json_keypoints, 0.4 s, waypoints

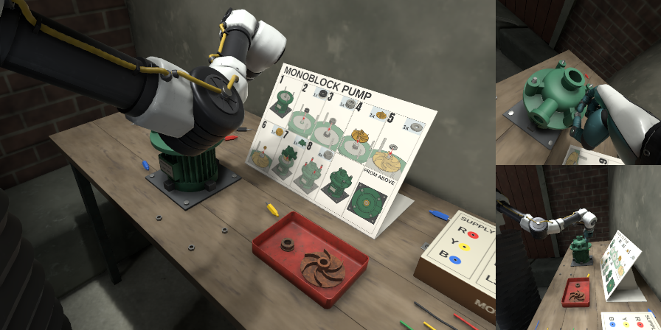R 485 -458 192, 2 9 -100, 70 71 7, 2, tips 18 34 106, 19 58 107, 6 43 71, -10 40 63, -21 39 56. Base. Camera -315 -439 592, 82 -9 -57, -12 -99 -1
{"arm": {"points": [483.1, -468.4, 311.5, 477.4, -465.5, 191.2, 492.5, -450.2, 192.8], "thumb": [18.4, 34.2, 105.6], "index": [19.2, 58.2, 107.5], "middle": [6.2, 43.3, 70.8], "ring": [-9.5, 40.1, 62.6], "little": [-20.8, 39.3, 56.5]}, "base": [0.0, 0.0, 0.000]}

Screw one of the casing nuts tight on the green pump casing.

{"arm": {"points": [482.7, -468.1, 311.0, 476.7, -464.0, 190.8, 492.2, -451.4, 192.1], "thumb": [18.8, 47.1, 98.7], "index": [20.5, 45.1, 99.8], "middle": [6.2, 43.3, 65.8], "ring": [-9.5, 40.2, 58.4], "little": [-20.6, 40.3, 52.7]}}
